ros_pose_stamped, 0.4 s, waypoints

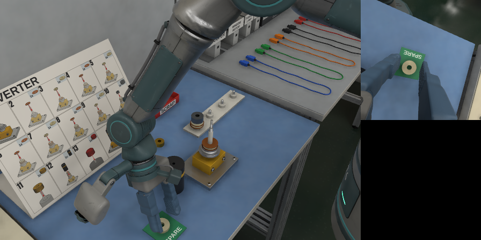R 544 193 43, -28 22 -93, 31 94 12, 47. Base. Camera 334 632 748, 26 -73 -64, -94 -34 1
pose: {position: {x: 0.5445, y: 0.1930, z: 0.0434}, orientation: {x: -0.147, y: -0.972, z: -0.087, w: 0.159}}
gripper: {position: 0.0467}
base: {forward: 0.0000, left: 0.0000, turn_left: 0.000}

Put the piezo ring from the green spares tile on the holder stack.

pose: {position: {x: 0.5428, y: 0.1876, z: 0.0173}, orientation: {x: -0.147, y: -0.972, z: -0.087, w: 0.159}}
base: {forward: 0.0002, left: -0.0001, turn_left: 0.000}
